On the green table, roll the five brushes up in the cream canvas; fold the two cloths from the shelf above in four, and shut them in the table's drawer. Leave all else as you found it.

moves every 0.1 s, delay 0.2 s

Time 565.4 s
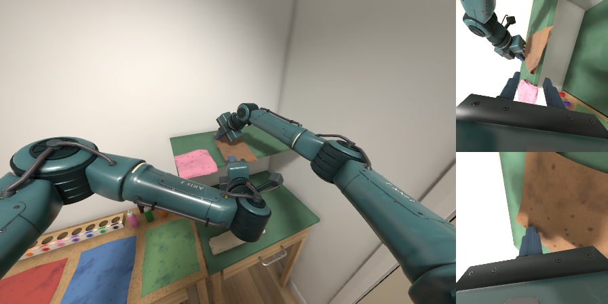C530 R485574406444567548551574457000e561549320 L502569346489520597508598481048e437536297 E488530

hold
hold
R500501499
R502497498499500499510 L500501501
R504491497499500499507 L500501501501499500500
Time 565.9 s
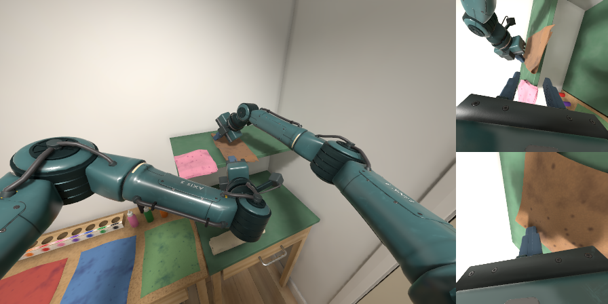C530 R484574405442567546553574458000e561549320 L502569346489520597508598481048e437536297 E488530

R506485496499500499508 L501501500
R510483493499501500500 L501501500
R513485490499503501506 L500502500500500501503
R517489487499504503500
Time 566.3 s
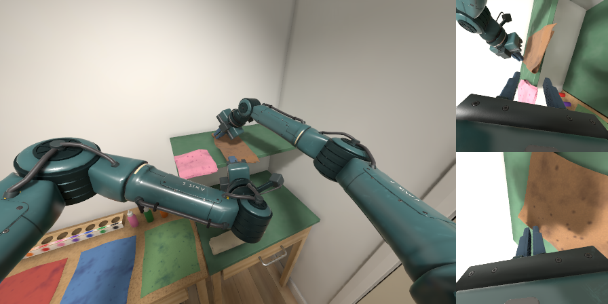C531 R487569403443569545553573457006e564546320 L502570346488519597508598482048e437536297 E488530

R522493483499505505505 L500501500
R525495481499506506500 L501501501
R525495481498507506505 L501501501501500500500
R525495481498507505500e534500487 L500501501
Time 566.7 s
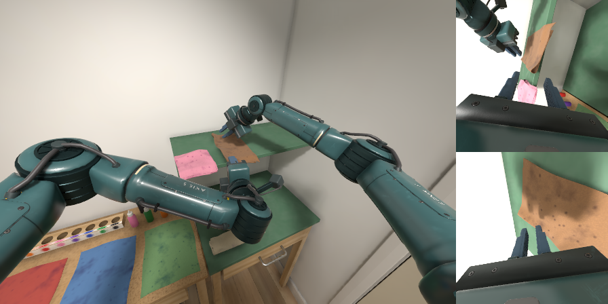C531 R496565396443566549545575452017e578548317 L502570346488519597507598481051e437537297 E488530

R525495481498506505504e533499485 L499502500
R525495480499506506500e532500484 L500502500
R525495480499506506505 L501502500
R525497480499506505500 L501502501501500501500
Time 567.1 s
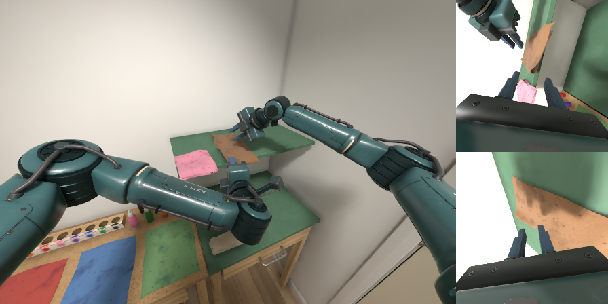C531 R505564389443563553535577447026e589548312 L502571346488518598507598482051e438537297 E488530

R523497481500506505504 L501502501
R520500481503505504500 L501503501
R517502481506503503503 L501504501501500500500
R514505480508503503500 L501504501
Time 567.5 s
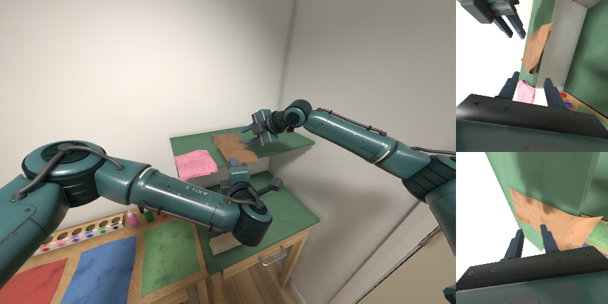C531 R515562381443558558524580445035e602549304 L503572347488517598506598483051e438538297 E488530

R513506480509503503504 L501504501
R512507480510502502500 L501504501501499500500
R512507480510502502504 L502504501
R512507480509502503500 L502504501501500501500
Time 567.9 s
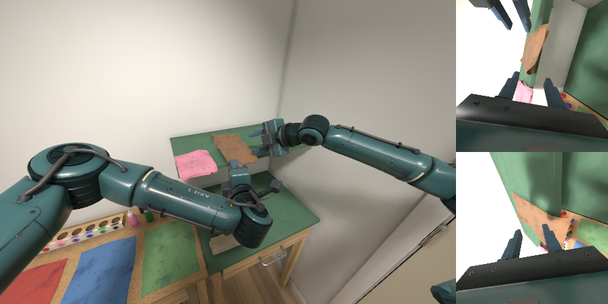C531 R522564372444548568518587454042e612551294 L503574347488516598506599484051e439539297 E488530

R512508481509502503500 L502503501
R510512483511502503500 L501503501
R507517486512501504504 L501504501501500500500
R505521489511501504500 L501504501
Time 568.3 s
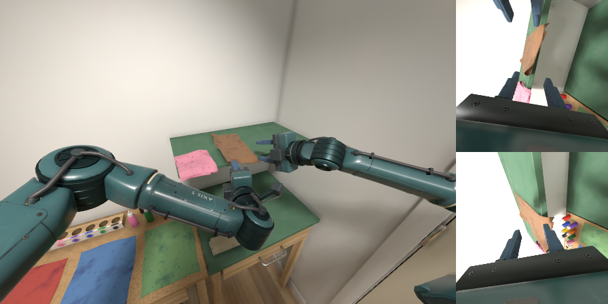C531 R527567364445535575514593466046e620553283 L504575347488515598506599486051e441540297 E488530

R504523491511501504500 L501503501501500500500
R503519493510501503500 L501503501
R502514494507500502500
R501507497504500501500
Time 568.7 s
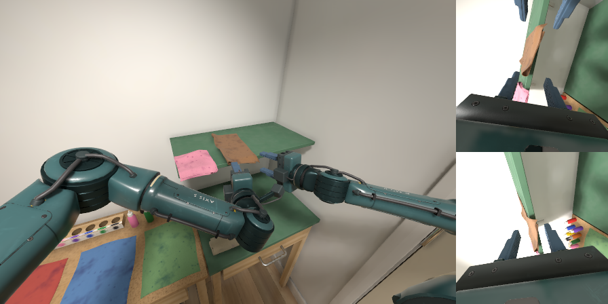C531 R529577359444518581507598483050e623559275 L504577348488514598506599487051e442541297 E488530

hold
hold
hold
R498499502500500501500 L498500502
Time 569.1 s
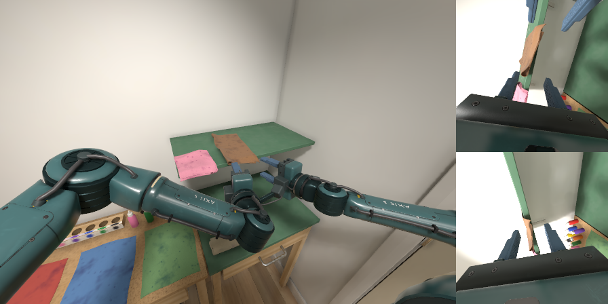C531 R529579358444515582506599487050e623560274 L505577348488514598506599487051e442541297 E488530

R496498504 L496499505501500501497
R494498506 L494498509
R492499508500500500497 L493497512
R492499511 L494498514e494494500
R492499512 L496499515
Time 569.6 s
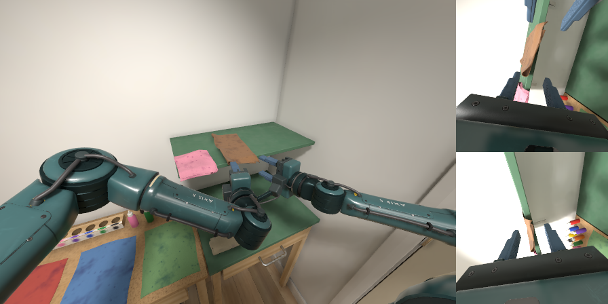C531 R527578360444514582505599487050e622562277 L503576351487513598505599488048e440541297 E488530

R492499512 L496499515
R492500511 L496499514500501500496
R493500509 L496499512
R496499507500501500492 L497499509500500500491
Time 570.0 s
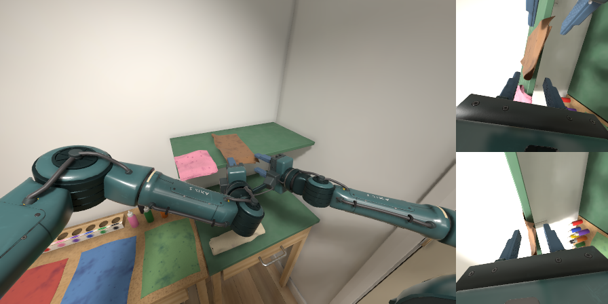C531 R524578364444514582505599487047e619565280 L501576356487513598505599488048e439540297 E488530

R498499504 L500500504
R500499501500500501488 L501500501500500500493
R500499499
R501498499500500500493 L500500500500500500494
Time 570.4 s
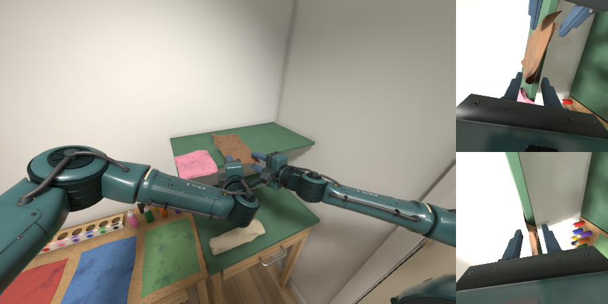C531 R522578367445514582505599487039e617566283 L500576360488513598505599488039e438540297 E488530

hold
R500498499500500500493 L500500499500500500493
R500498499
R501498500500500500493 L500500499500500500491
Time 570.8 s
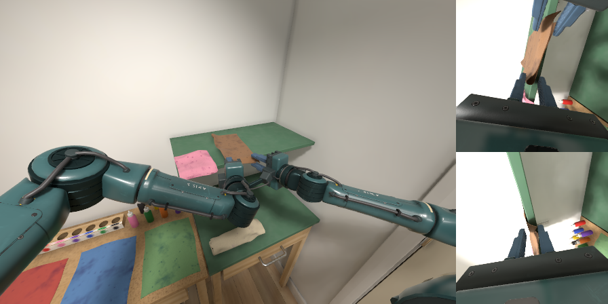C531 R522577367444514582505599487025e617566283 L500576360488513598505599488026e438540297 E488530

R501498500
R500498500500500500496 L500500500500500500495
R500498499
R500498499 L500500500500500500503
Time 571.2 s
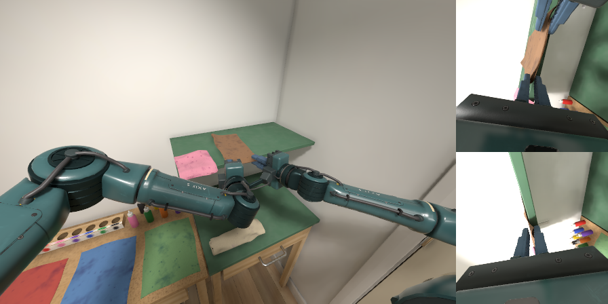C531 R523576367444514582505599487006e617565283 L500576360488513598505599488005e438540297 E488530

hold
hold
hold
R499500500500500500495 L500500500500500500495
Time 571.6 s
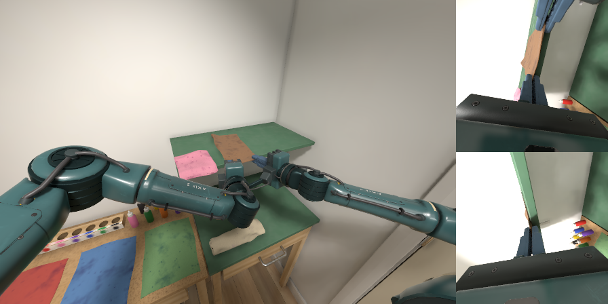C531 R523576367444514582505599487004e618565283 L500576360488513598505599488003e438540297 E488530

hold
R500499500
hold
hold
hold
